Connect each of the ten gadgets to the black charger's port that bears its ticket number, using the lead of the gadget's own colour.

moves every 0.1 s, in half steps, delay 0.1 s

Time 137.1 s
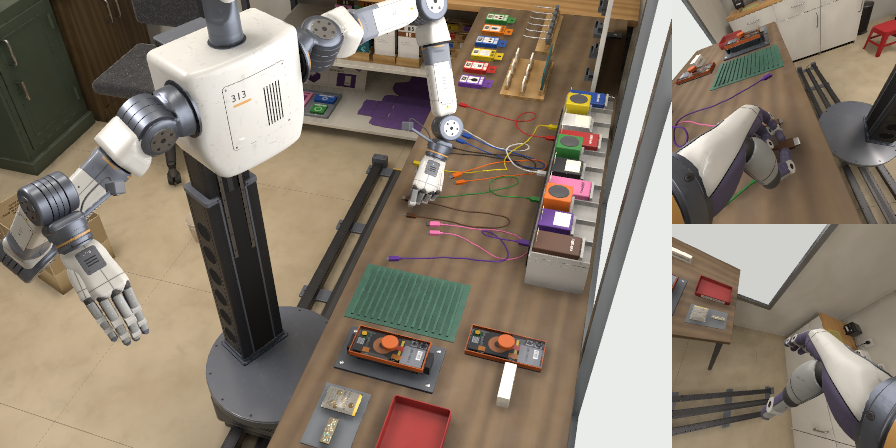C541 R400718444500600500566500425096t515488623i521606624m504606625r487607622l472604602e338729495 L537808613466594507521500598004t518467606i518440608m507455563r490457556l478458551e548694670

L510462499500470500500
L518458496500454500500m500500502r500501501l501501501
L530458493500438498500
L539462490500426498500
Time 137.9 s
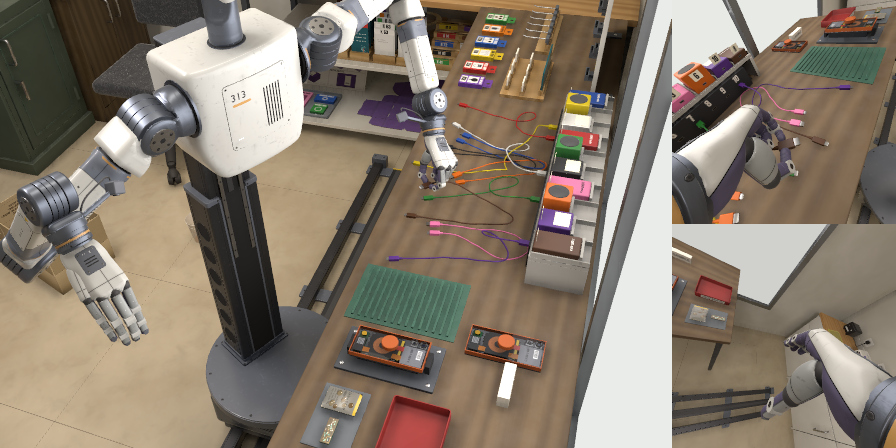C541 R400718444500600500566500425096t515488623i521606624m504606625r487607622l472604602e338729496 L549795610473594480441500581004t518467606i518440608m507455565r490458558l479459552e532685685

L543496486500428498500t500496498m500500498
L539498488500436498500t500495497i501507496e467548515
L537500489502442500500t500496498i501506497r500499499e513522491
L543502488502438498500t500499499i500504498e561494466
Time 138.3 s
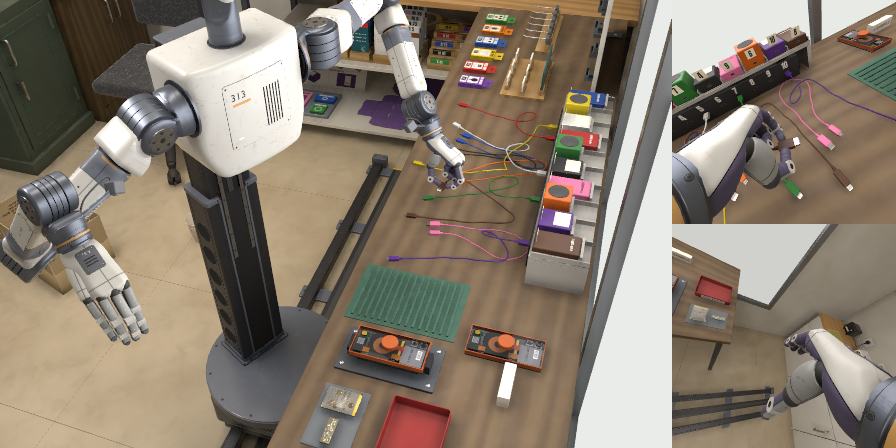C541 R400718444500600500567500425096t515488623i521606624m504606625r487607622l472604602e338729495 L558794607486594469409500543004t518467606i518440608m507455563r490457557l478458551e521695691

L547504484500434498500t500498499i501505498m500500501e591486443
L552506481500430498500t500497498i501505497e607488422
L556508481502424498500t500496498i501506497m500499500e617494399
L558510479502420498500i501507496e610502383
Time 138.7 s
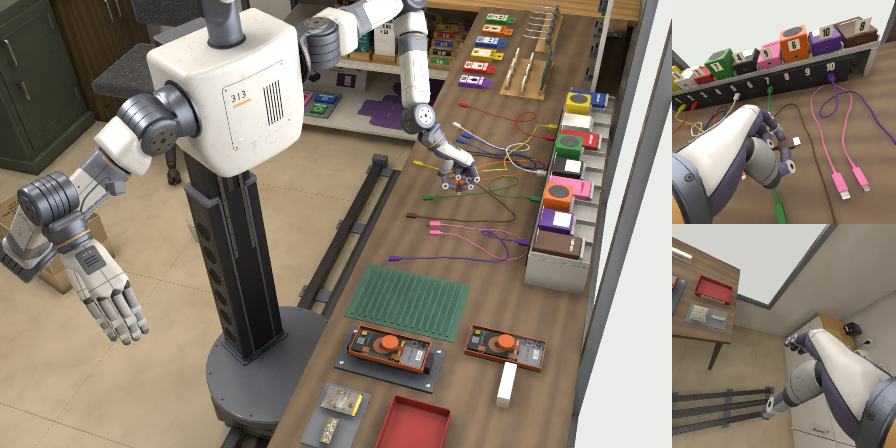C541 R400718444500600500566500425096t515488623i521606624m504606625r487607622l472604602e338729495 L569795604502594467400501496004t518467606i518440608m507455564r490457556l478458551e537693681

Re500502500 L560512476502418498500t500494497i501508496m500500499e590520387
L562516474502418500500e567536397
L560522472502420502500e550548407
L566524472502422502500e542548406
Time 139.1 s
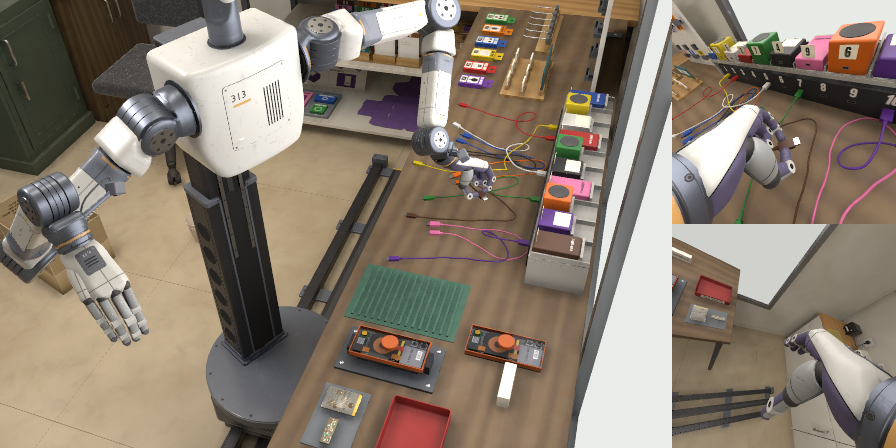C541 R400718444500600500567500425096t515488623i521606624m504606625r487607622l472604602e338729495 L582797599521594474418502442004t518467606i518440608m507455563r490457556l478458551e555697660

L566526472502426500500e532548411
L562522472502436500500e519552424
L554520475502448500500e509550441
L543518484500462500500e502542458
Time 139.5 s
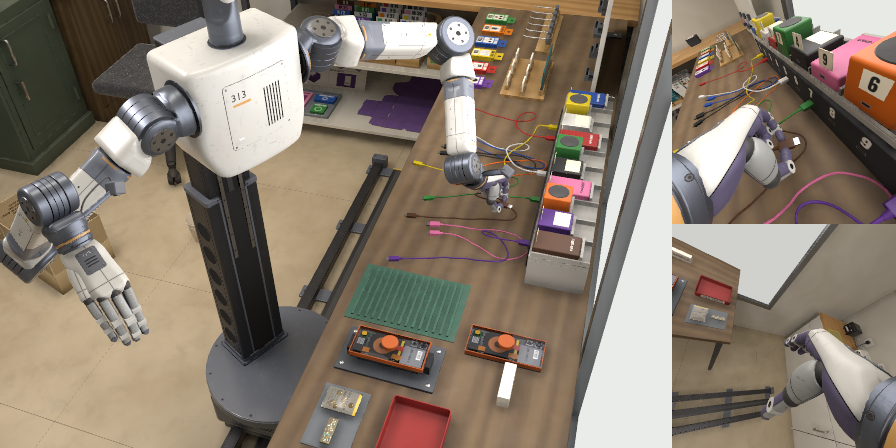C541 R400718444500600500567500425096t515488623i521606624m504606625r487607622l472604602e338729495 L596802594530595488456503410004t518467606i518440608m507455563r490457556l478458551e562707642

L531514489500474500500e501528468
L518508494500486500500
Lt500497498i501506497r500500499
Lt500499499i501504498
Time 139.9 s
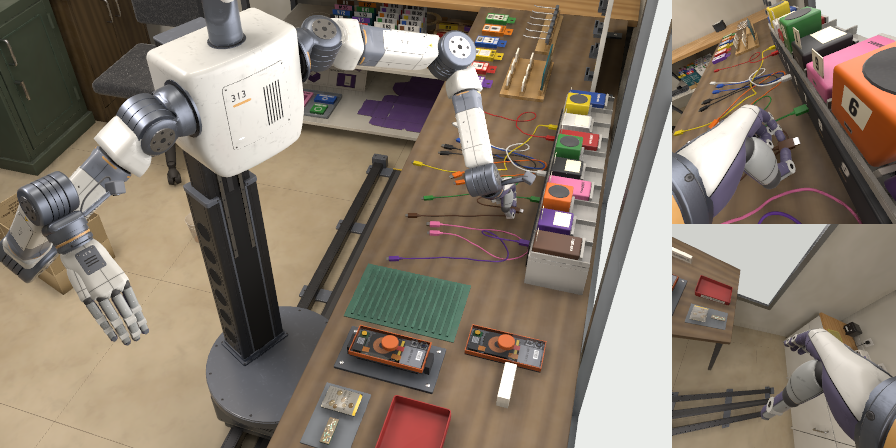C541 R400718444500600500567500425096t515488623i521606624m504606625r487607622l472604602e338729496 L601805592532595493471503404004t518467606i518440608m507455563r490457556l478458551e562713635

L500500500m500500501r500501501l500500501
Lm500500502
hold
hold
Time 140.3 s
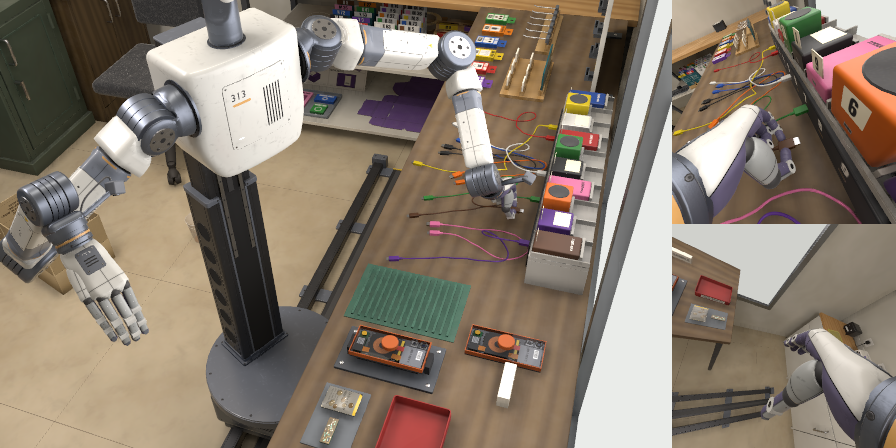C541 R400718444500600500567500425096t515488623i521606624m504606625r487607622l472604602e338729496 L601805592532595493471503404004t518467606i518440608m507455564r490458557l478458552e562713635

L509500493500500498500t500498499i501505497
L519498488500498496500t500497499m500500499
L523498486502498496500r500499499l501500499
L523498488
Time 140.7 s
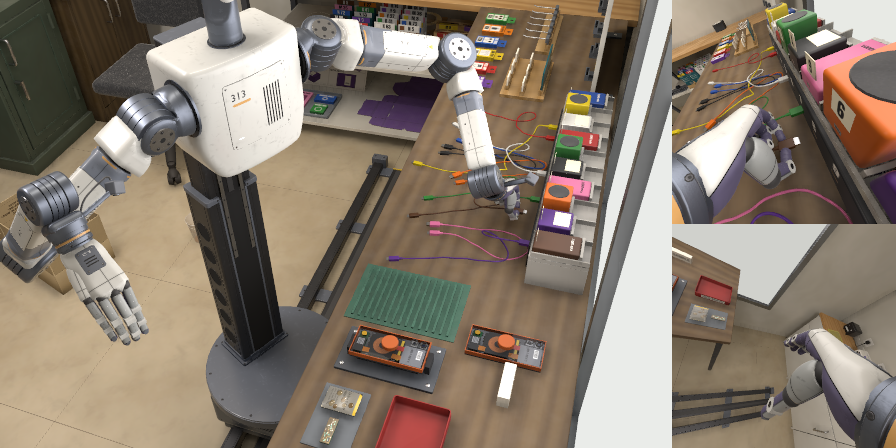C541 R400718444500600500566500425096t515488623i521606624m504606625r487607622l472604602e338729496 L604805591533594493472503404004t518467606i518440608m507455564r490458557l478458552e562714633

L523500490m500500499
L523500492500500498500
L518500494
L510500495
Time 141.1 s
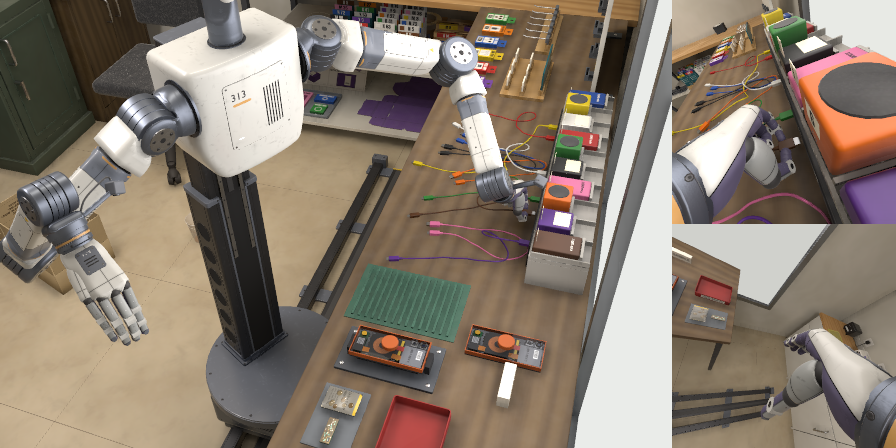C541 R400718444500600500566500425096t515488623i521606624m504606625r487607622l472604602e338729496 L609804589535594494472504404004t518467606i518440608m507455563r490457557l479458551e563715630

L508500497
L508500497
L506500497t500496498i501506497r500500499
Lt501495498i501507497
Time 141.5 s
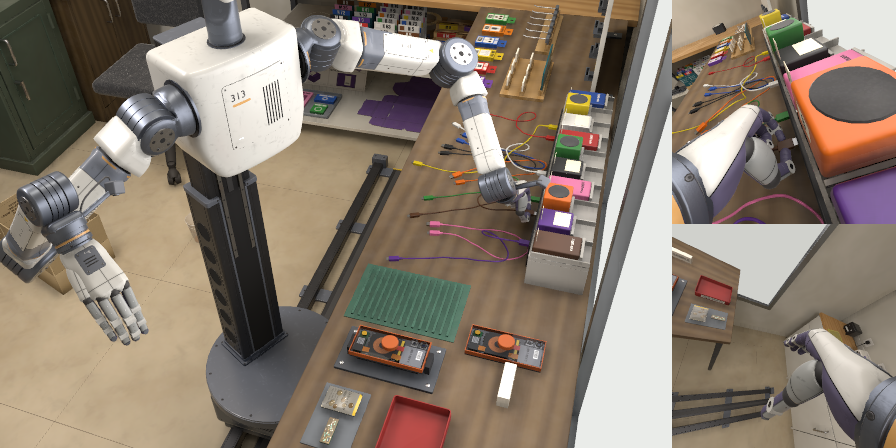C541 R400718444500600500567500425096t515488623i521606624m504606625r487607622l472604602e338729496 L610804588535594494472504404004t518467606i518440608m507455563r490457556l479458551e563715629

Lt501494497i501508496
Lt501493497i501509495
Lt501492496i502510494
Lt502486493i503515491
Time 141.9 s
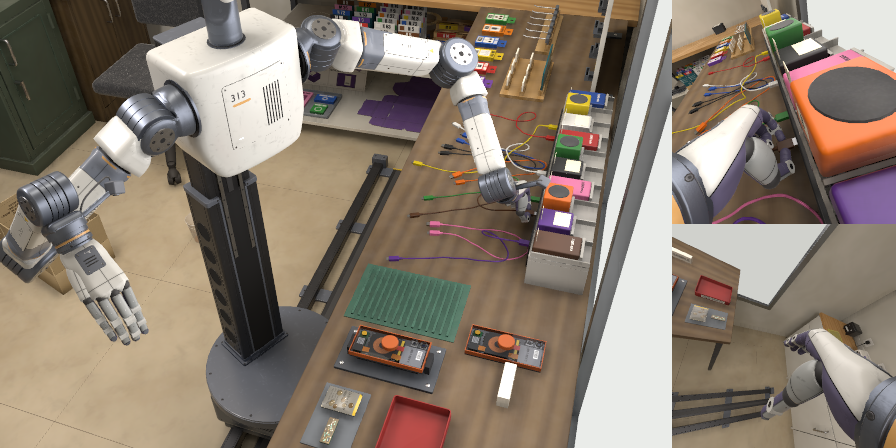C541 R400718444500600500567500425096t515488623i521606624m504606625r487607622l472604602e338729496 L610804588535594494472504404004t517467606i518440608m507455563r490457556l479458551e563715629

Lt503481489i504519487
L504500500500502502500i504520487
L504500500500504502500t503479488i503521486
L506500499
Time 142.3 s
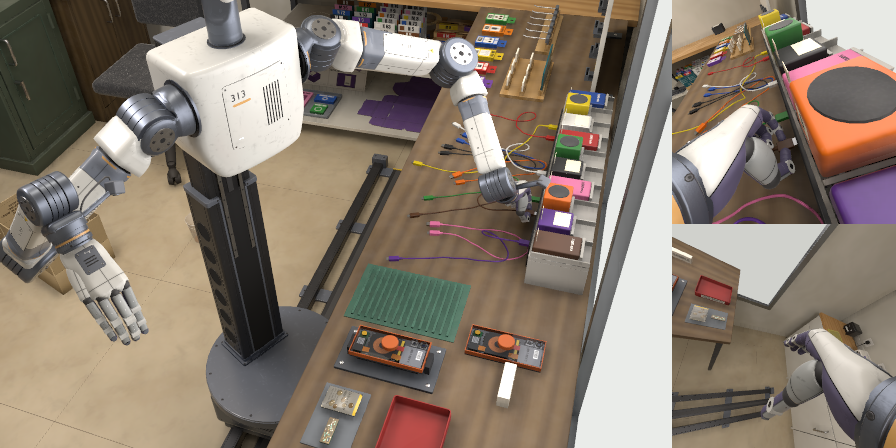C541 R400718444500600500566500425096t515488623i521606624m504606625r487607622l472604602e338729496 L610804588534594494471504404004t518467606i519440608m507455563r490457556l479458551e563715629

Li504521486
L506500497
L510500495500498500500
L512500495
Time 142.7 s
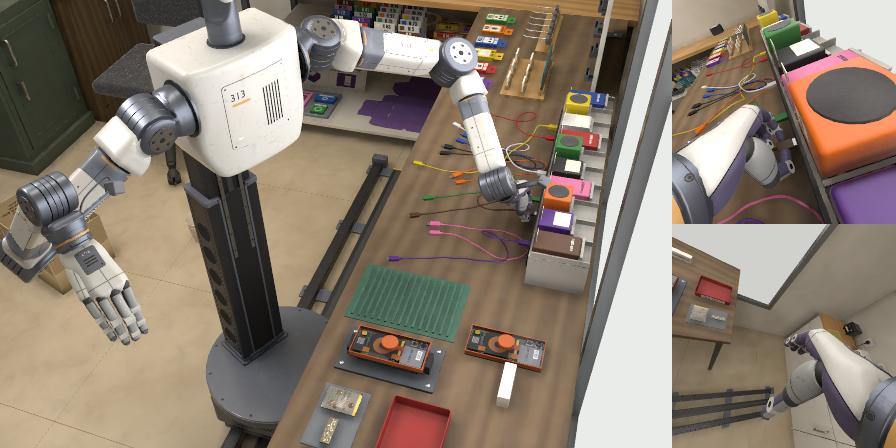C541 R400718444500600500567500425096t515488623i521606624m504606625r487607622l472604602e338729496 L610804588534594494471504405004t517467606i518441608m507455563r490457556l479458551e563715630

L514500495500498500500
L513500493500498500500
L515500493
L513500493500498500500
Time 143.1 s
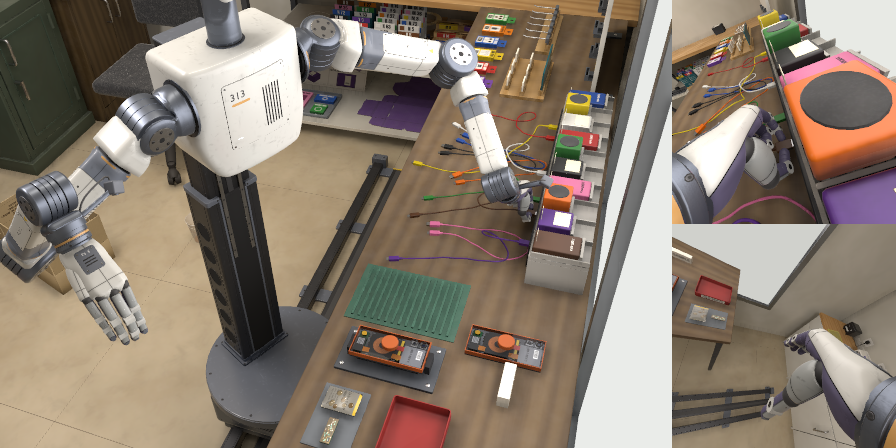C541 R400718444500600500567500425096t515488623i521606624m504606625r487607622l472604602e338729496 L611804588534594494472504404004t516467606i518440609m507455563r490457556l479458551e563715628

L514500495
L513500493500498500500
L515500493
L513500493500498500500
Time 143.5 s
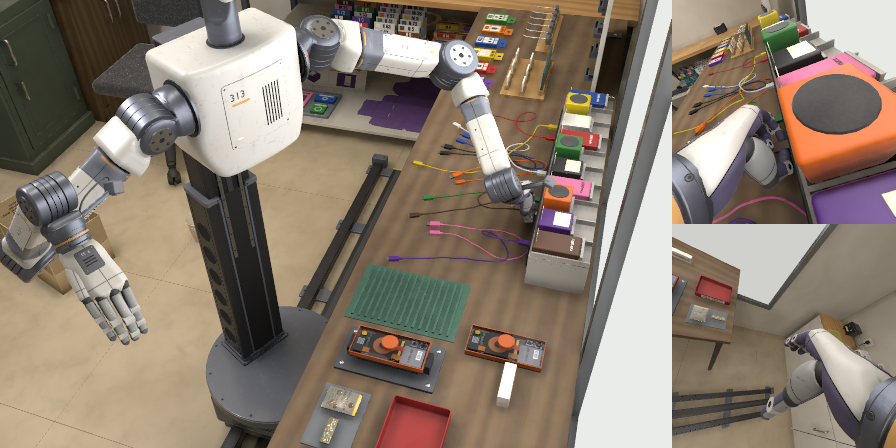C541 R399718444500600500566500425096t515488623i521606624m504606625r487607622l472604602e338729496 L612804587534594495474504404004t515467606i518440609m507455563r490457556l479458551e563715627

hold
hold
L508500495t506484492i504517489
L502500498t502494498i501506497
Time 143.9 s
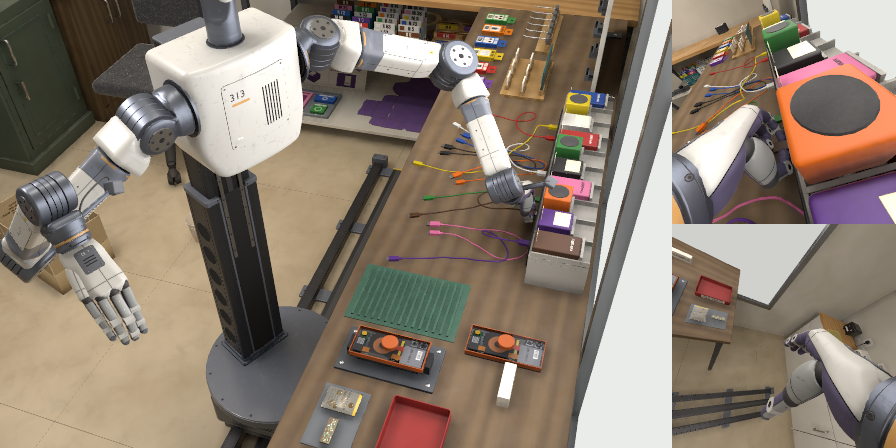C541 R399718444500600500567500425096t515488623i521606624m504606625r487607622l472604602e338729496 L613804587534594495474504403004t515467606i518440609m507455563r490457556l479458551e563716627

L498500498t500501500i500499500
L494502501498500500500t500504501i500497500
L484504505494504501500t500505500i500496500
L473506511492508503500
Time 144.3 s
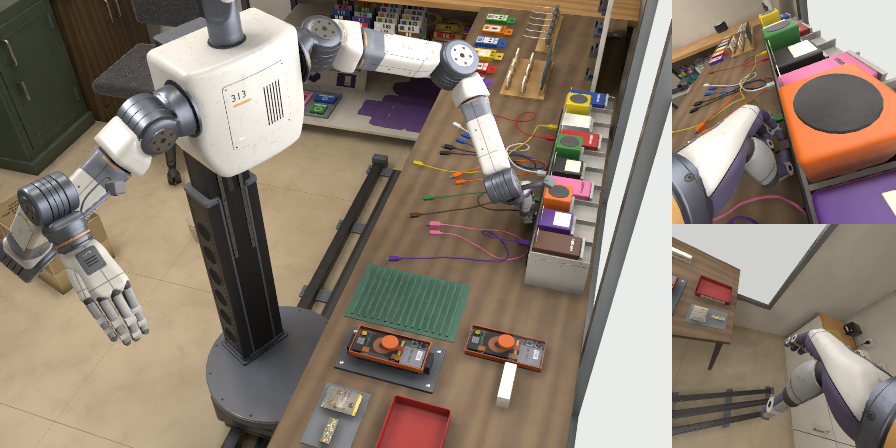C541 R400718444500600500566500425096t515488623i521606624m504606625r487607622l472604602e338729496 L612804587534594494474503404007t515469607i518438609m507455563r490457556l479458551e563715628

L471506513t500500499
L475508510t501499500i499499499m500501505r500502504l500500503
L484506505t502499500i500499499m500502507r500501503l500501503
Li500500499m500502508r500502507l501502506
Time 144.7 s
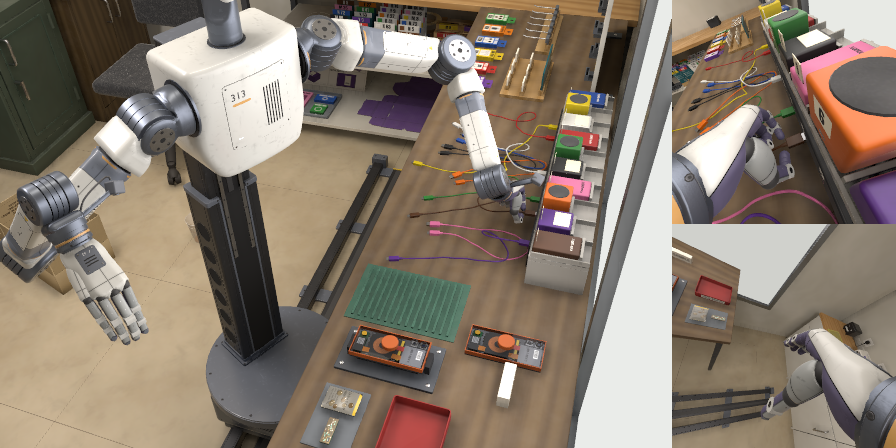C541 R400718444500600500566500425096t515488623i521606624m504606625r487607622l472604602e338729496 L606806589533594490471500404009t515470606i517436608m507456566r490458558l478459552e562715633

Lm500500506l500501504
Lt501500500r500500504
Lm499499502r500500502l500500502
Lt501495500i501505500m499500502r500500503l501501503
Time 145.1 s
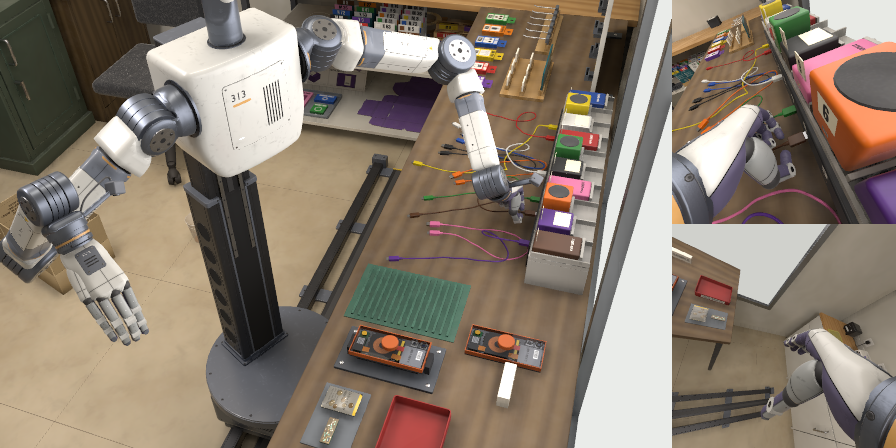C541 R400718444500600500566500425096t515488623i521606624m504606625r487607622l472604602e338729496 L606806589533594490471500404009t517470606i518436608m507457573r490459564l478460557e562715633

hold
L500502498i500505500
Li500505500
Lt500499500i500505500
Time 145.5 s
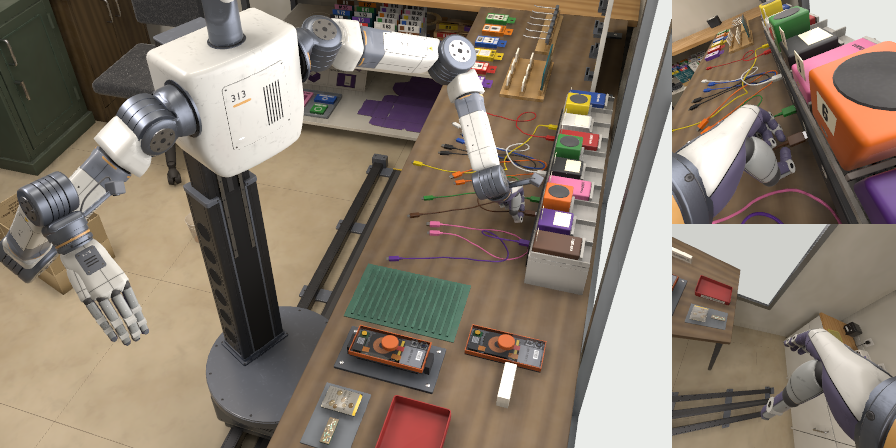C541 R400718444500600500566500425096t515488623i521606624m504606625r487607622l472604602e338729496 L606806589533594490471500404002t518466606i518441608m506457574r490459566l479461560e562715633

Lt500503500i501505500
L502500502t500504500i501505500
L504498502t500501500i500501500
L506498499t500497499i500502498m500500499r500500499l500500499
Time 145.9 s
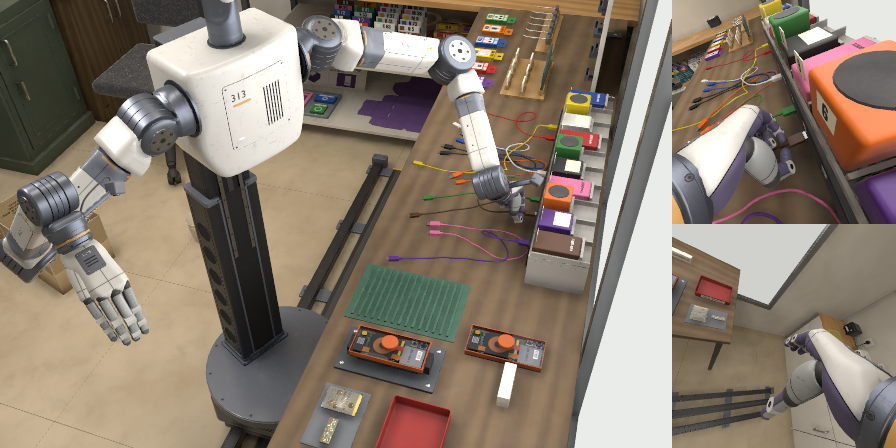C541 R400718444500600500567500425096t515488623i521606624m504606625r487607622l472604602e338729496 L606806589533594490471500404001t518468606i519446608m506457574r490459566l479461560e562715633

L508498495t500493498i500504497m500500497r500500497l500500497
L508500495t500492497i501506496
L510498495t501494498m500500497r500500497l501500497
L512498495t501494498i501506497m500500497r500500497l501499497
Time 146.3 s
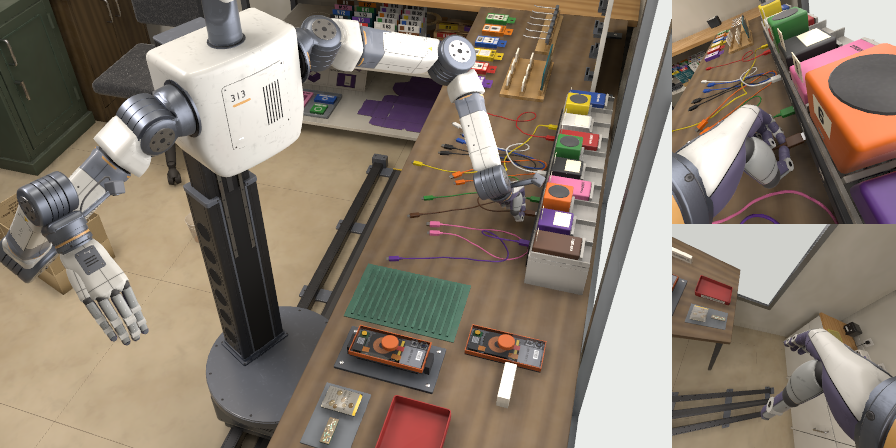C541 R400718444500600500567500425096t515488623i521606624m504606625r487607622l472604602e338729496 L607806589533594490471500404000t517463605i519447607m506457572r490459564l479461557e562715633

L513498493m500500497
L515498491m500500497r500500497l500500498
L517498490m500500497r500500497l500500498e505494489
L519500488i501507497m500500497l500500498
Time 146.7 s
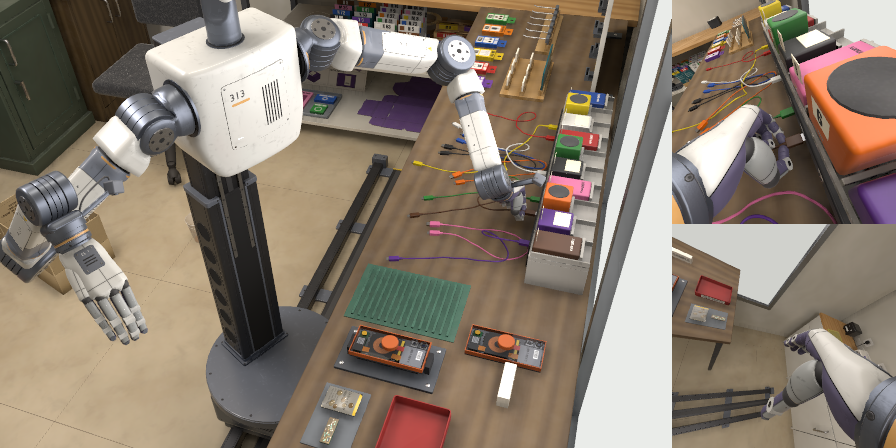C541 R399718444500600500567500425096t515488623i521606624m504606625r487607622l472604602e338729496 L607805589533594491471501404000t516463605i519446607m506457568r490460560l479460554e562715632

L521500488m500500497r500499497l500499498
L517498490
Lt502495498m500499498l500499499
Lm500499498r499499499l500499499
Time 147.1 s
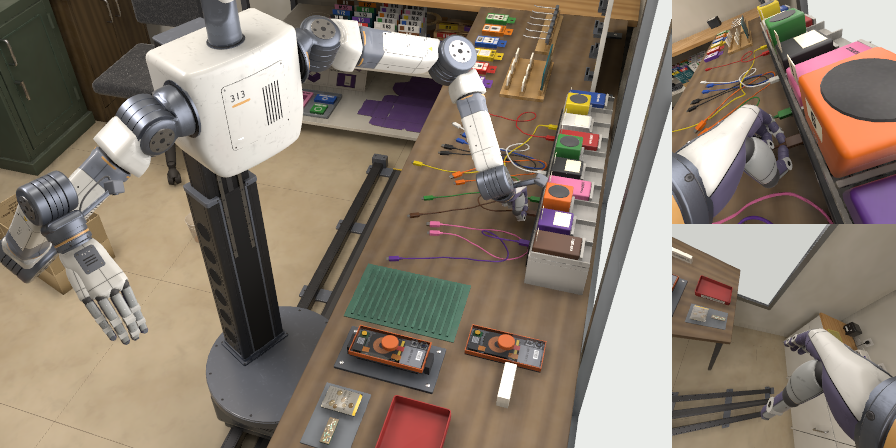C541 R399718444500600500567500425096t515488623i521606624m504606625r487607622l472604602e338729495 L608806589532594491471500404000t516462605i519446608m506457565r491459557l479459552e563714631

L515498489
hold
L513498491m500499499r500499499
L505496493t502499499i501503498m500500502r500500501l500500501
L498496496t502505501i500494500m500500504r500501506l500501503
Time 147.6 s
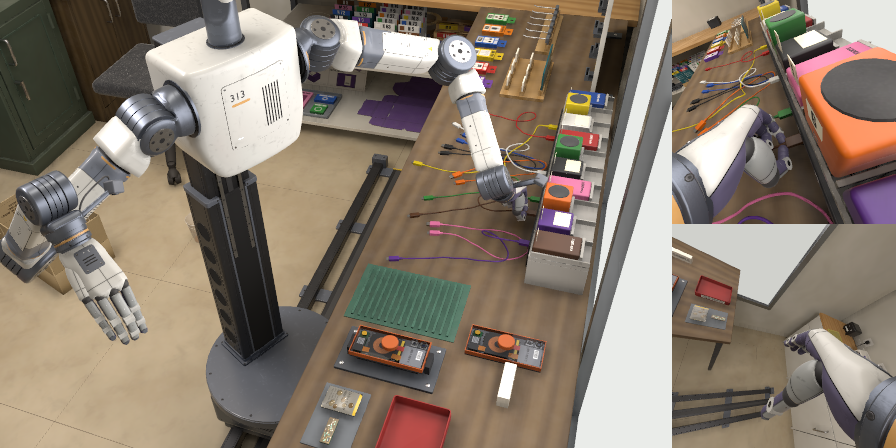C541 R399718444500600500567500425096t515488623i521606624m504606625r487607622l472604602e338729495 L608806589533594490471500404000t516462605i519446608m506455563r490458556l478459551e563714631

L498498496t501510502i498489500m500501510l501502507
Lt501511503i499488500m500501509r500501504l501502506
L500498500500500500500t500507502i498490500r500502504
L498496500t500502499i500497500r500501503l500500502
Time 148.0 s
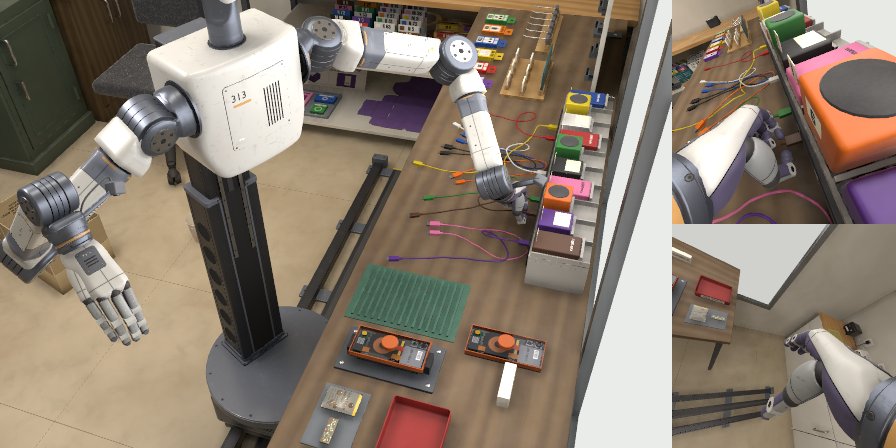C541 R400718444500600500566500425096t515488623i521606624m504606625r487607622l472604602e338729495 L608805588533594490471500404011t517472608i518435608m506457573r490459562l479461558e563714632

L496488502m500500501l500500502
L492480503500502500500i500502500r500499502
L484476505500508500500
L477474510500516500500
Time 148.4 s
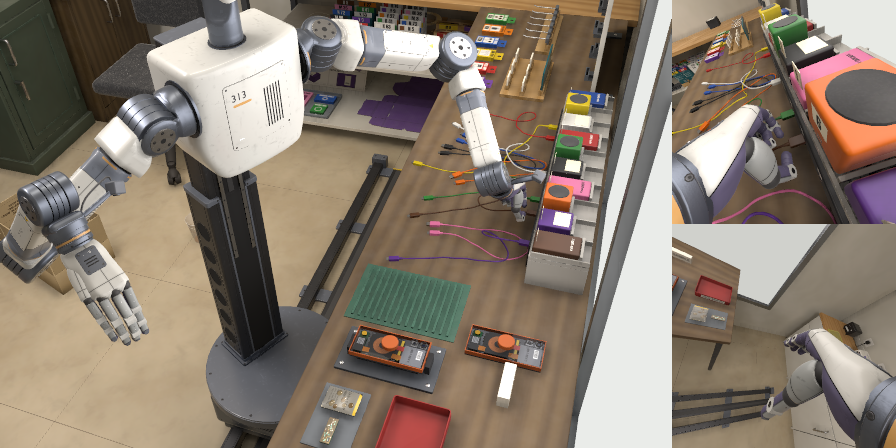C541 R400718444500600500566500425096t515488623i521606624m504606625r487607622l472604602e338729495 L607802589533594489470500405012t517473606i517433608m506457574r490460566l479461560e563713633

L465470513500530500500
L457466512500544500500
L449464511500560500500
L443466511500574500500
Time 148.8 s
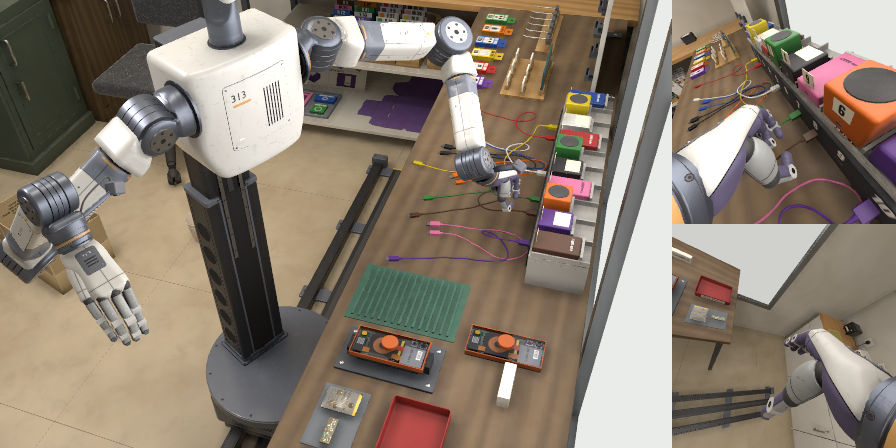C541 R400718444500600500566500425096t515488623i521606624m504606625r487607622l472604602e338729495 L599796591529594482447500415012t517473606i517434608m506457574r490460566l479461560e561708643

L441472509500584500500
L442478505500586500500
L446484503500586502500
L452486500498586502500
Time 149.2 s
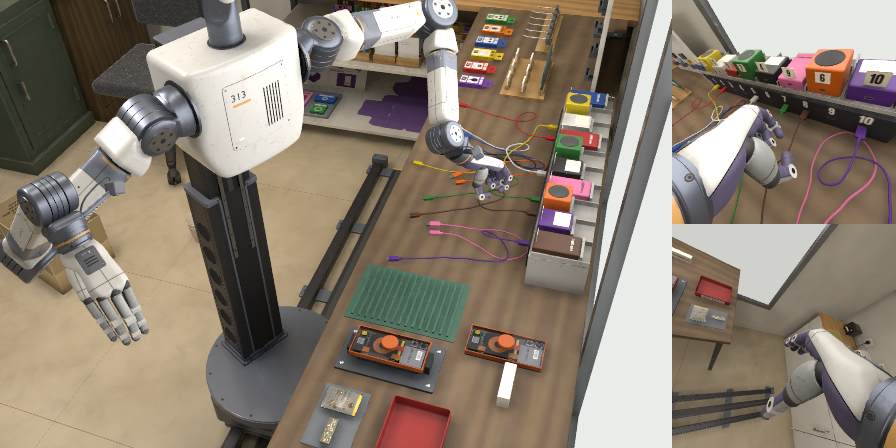C541 R400718444500600500566500425096t515488623i521606624m504606625r487607622l472604602e338729495 L586790592514594469409501459012t517473606i517434608m506457574r490460566l479461560e554699661

L454492500498586500500
L454496498498588500500
L456500498500588500500
L462502498500584500500
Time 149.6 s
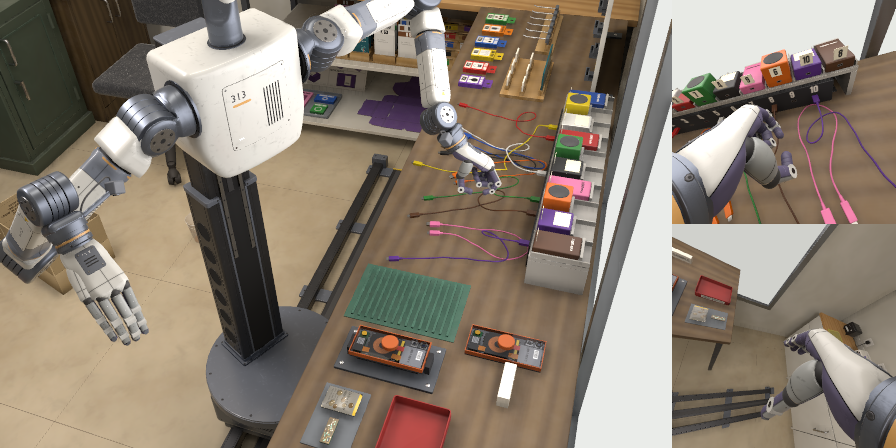C541 R400718444500600500566500425096t515488623i521606624m504606625r487607622l472604602e338729495 L576789591493594467402500520012t517473606i517434608m506457574r490460566l479461560e546690673

L472502497500562502500
L486502497498538502500
L492502497498526500500
L492504499500522500500
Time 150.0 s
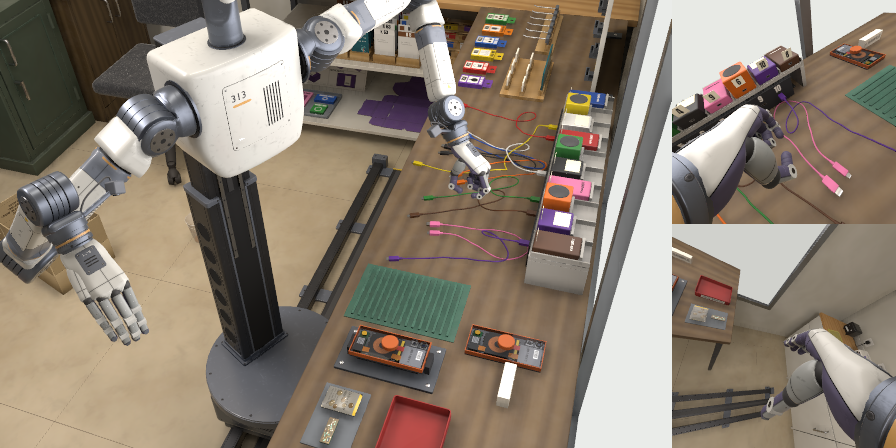C541 R400718444500600500566500425096t515488623i521606624m504606625r487607622l472604602e338729495 L570789591481594472418500557012t517473606i517434608m506457574r490460566l479461560e543687675

L490504499500522500500
L490504499500522500500
L490504497500524500500
L492504499500522502500
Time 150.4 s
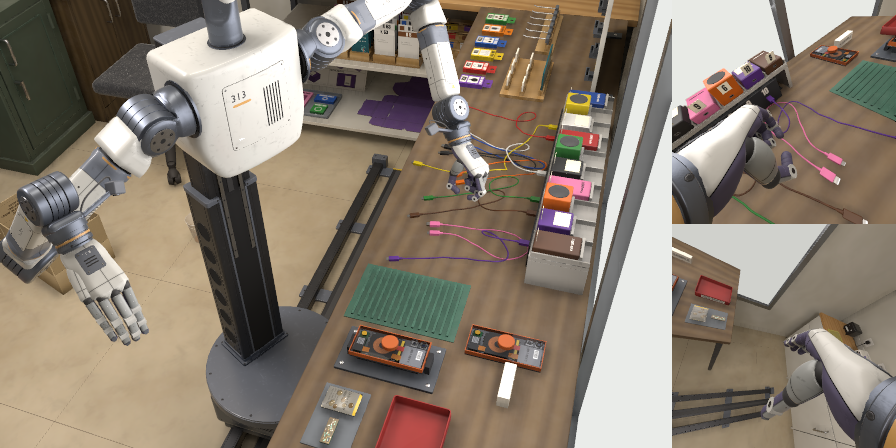C541 R400718444500600500567500425096t515488623i521606624m504606625r487607622l472604602e338729495 L567790591477594475428500570012t517473606i517434608m506457574r490460566l479461560e544686675

L494504499500518500500
L494502499500516500500
L494502497500516500500
L492504499500516502500
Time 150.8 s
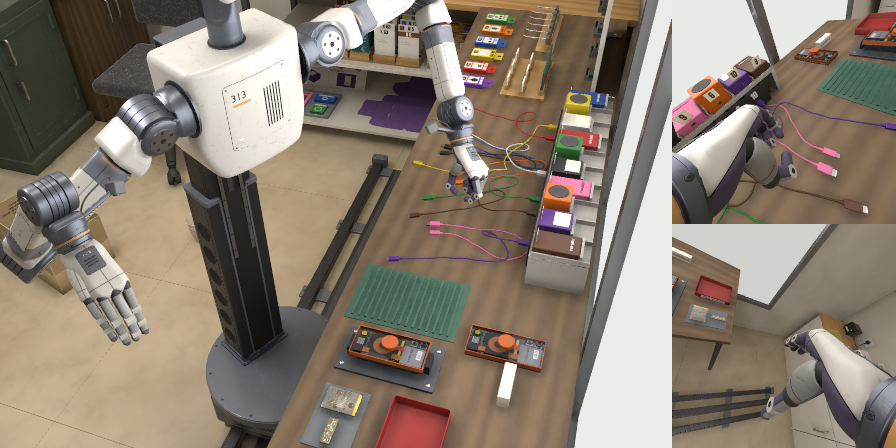C541 R400718444500600500566500425096t515488623i521606624m504606625r487607622l472604602e338729495 L566790590473594479438500579012t517473606i517434608m506457574r490460566l479461560e546685672

L494504499500514500500
L494504499500514500500e511494487
L494504499500516500500
L492504499500516500500
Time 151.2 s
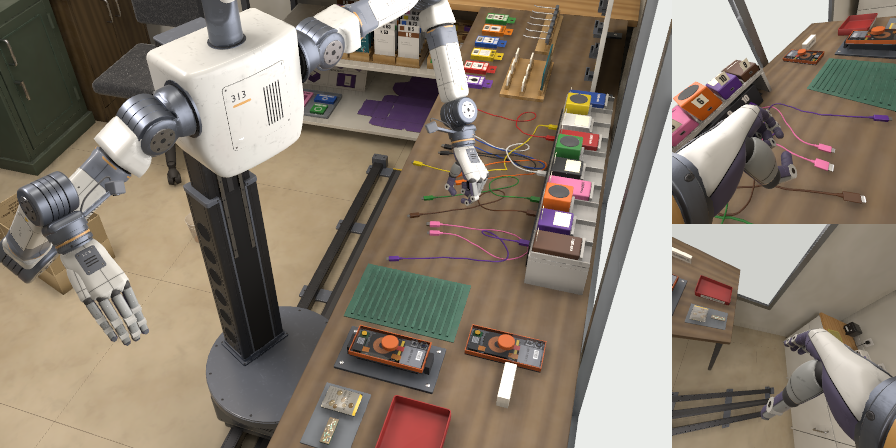C541 R400718444500600500566500425096t515488623i521606624m504606625r487607622l472604602e338729495 L564791590471594482447500585012t517473606i517434608m506457574r490460566l479461560e549683669

L492504497500516500500
L494504499500516500500
L492506499500518500500e504512496
L487510495498528500500e499530506
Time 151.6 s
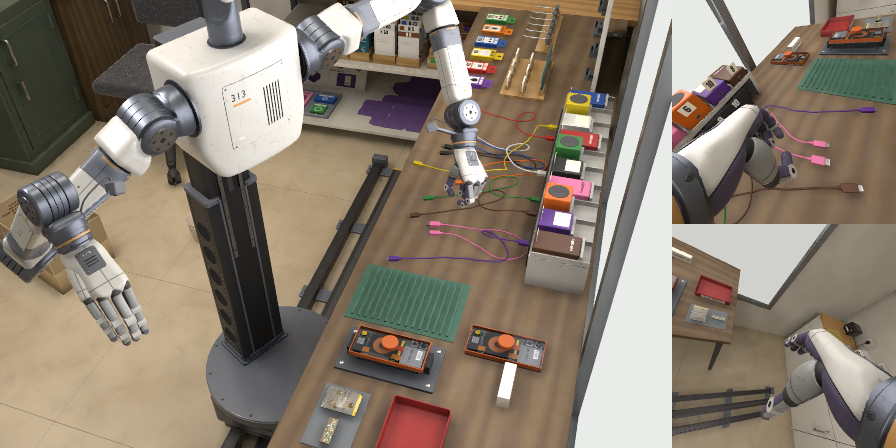C541 R400718444500600500567500425096t515488623i521606624m504606625r487607622l472604602e338729496 L563792590469594486458500591012t517473606i517434608m506457574r490460566l479461560e550683667

L483516494498538500500e489554515
L484518495500542500500e478578528
L486522497502544500500e467598529
L486532503502546500500
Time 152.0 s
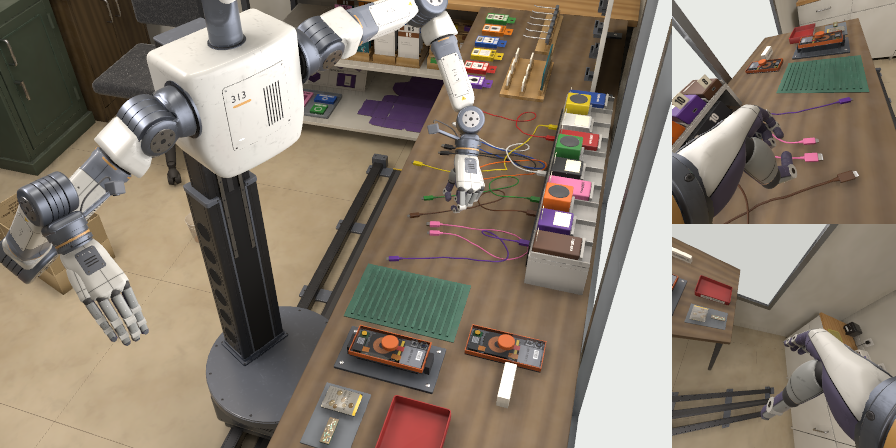C541 R400718444500600500566500425096t515488623i521606624m504606625r487607622l472604602e338729495 L559795589466594493483501599012t517472606i517434608m506457574r490460566l479461560e548694669

L488538497500544500500
L491534495500534500500
L496526496502520500500
hold
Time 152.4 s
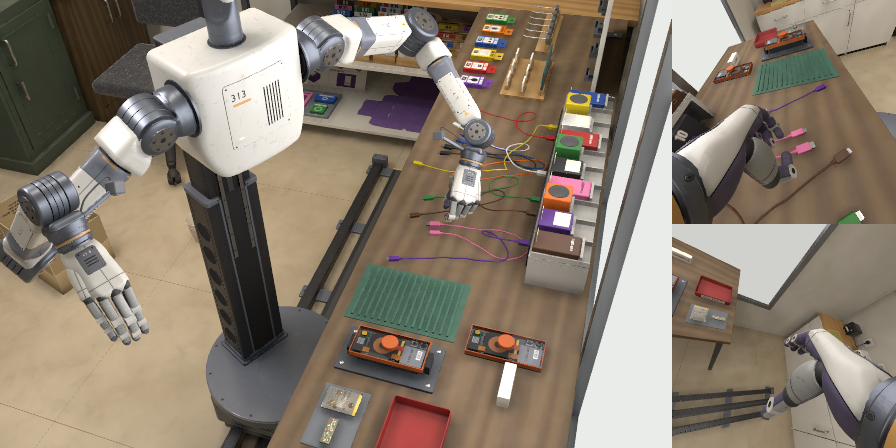C541 R400718444500600500567500425096t515488623i521606624m504606625r487607622l472604602e338729496 L557802589466594503510500600012t517472606i517434608m506457574r490460566l479461560e543714670

hold
hold
hold
L488514501500502500500
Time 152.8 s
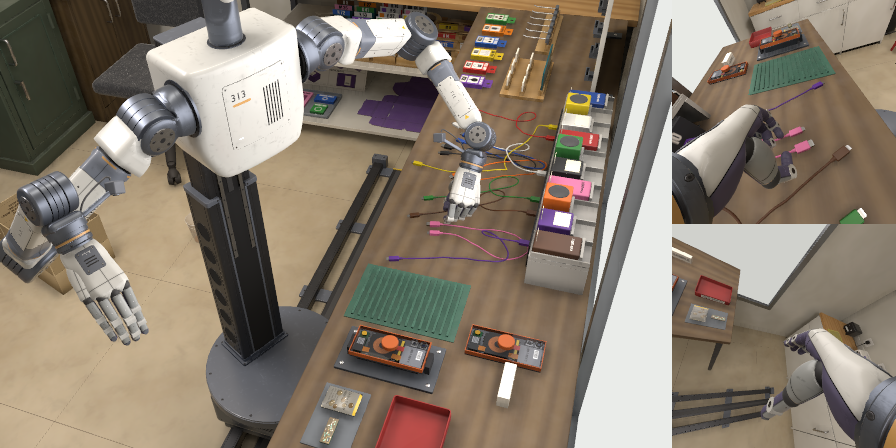C541 R400718444500600500566500425096t515488623i521606624m504606625r487607622l472604602e338729495 L557803589466594504512500599012t517472606i517434608m506457574r490460566l479461560e543716669

L474528500
L470532501
L478528502
L488522503
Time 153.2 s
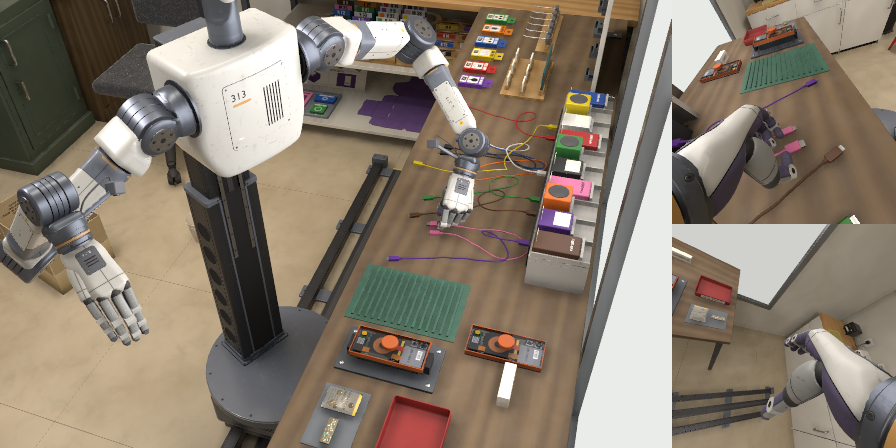C541 R400718444500600500567500425096t515488623i521606624m504606625r487607622l472604602e338729495 L552808589466594505513500599012t517472606i517434608m506457574r490460566l479461560e542718669

L494518501
L498510500
L500506502
L501504508
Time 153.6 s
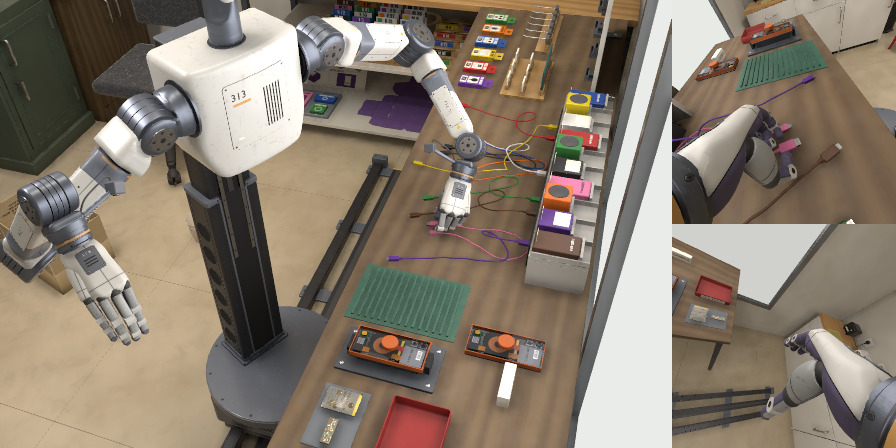C541 R400718444500600500567500425096t515488623i521606624m504606625r487607622l472604602e338729495 L551811589466594504513500599012t517472606i517434607m506457574r490460566l479461560e541721669

L501504510500500500500
L501504514i500499501
L503502514
L503502514
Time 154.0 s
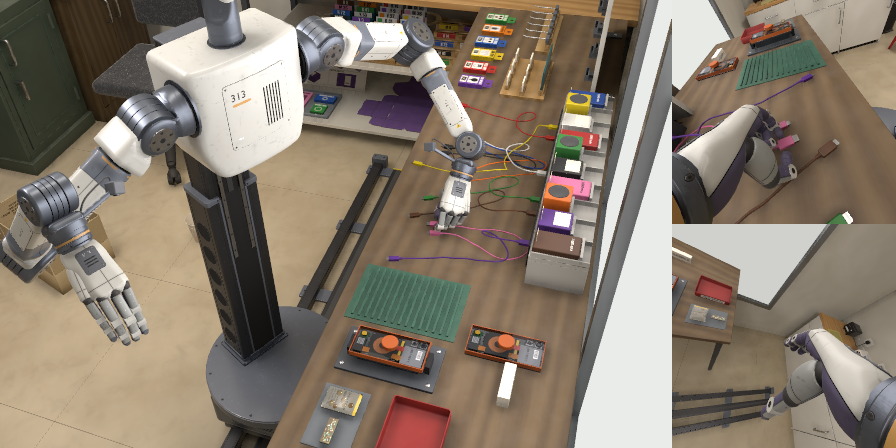C541 R400718444500600500566500425096t515488623i521606624m504606625r487607622l472604602e338729496 L551811591466594504513500599012t517472606i517433608m506457574r490460566l479461560e540720670

L501502514i500501500
L501506510
L500508504
L500510500
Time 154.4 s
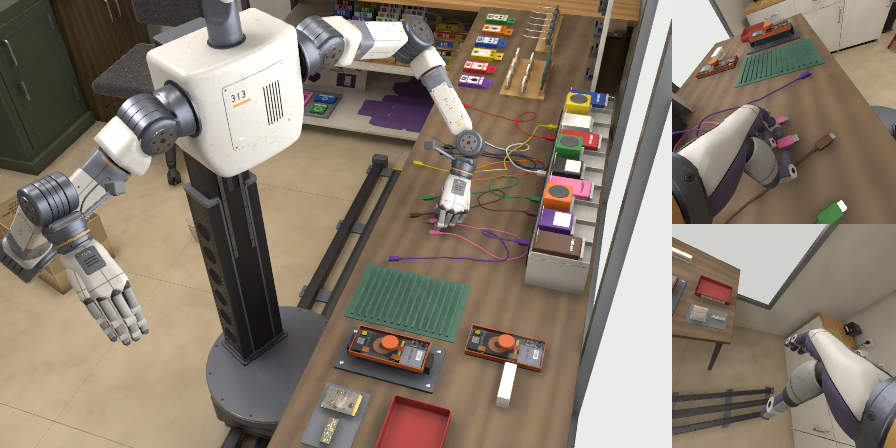C541 R400718444500600500566500425096t515488623i521606624m504606625r487607622l472604602e338729496 L552812593466594504513500599012t517472606i517433608m506457574r490460566l479461560e540719671

L500508500
hold
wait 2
Lt500495500i500505500
hold
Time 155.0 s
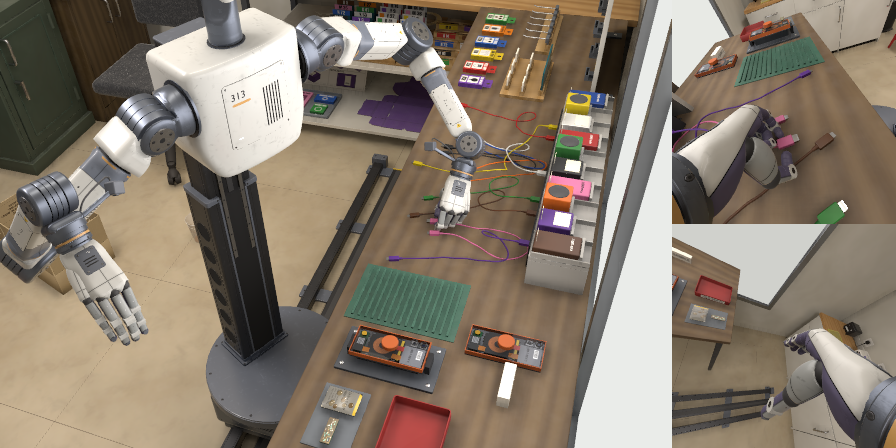C541 R400718444500600500567500425096t515488623i521606624m504606625r487607622l472604602e338729496 L552812593466594504513500599012t518473606i518434608m506457574r490460566l479461560e540720670

hold
L500504502i501505500
hold
Lt499502500i500502500
